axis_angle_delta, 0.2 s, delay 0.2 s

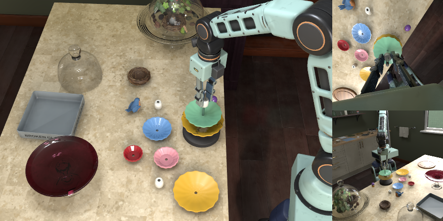R 395 -242 180, 0 0 -100, -59 -81 0, 26. Base. Camera 304 623 1143, 16 -62 -77, -97 -24 0

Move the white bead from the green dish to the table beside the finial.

position: 0.1 -0.2 9.3; rotation: 0.26 0.90 0.36 0.1; gripper: 2.0
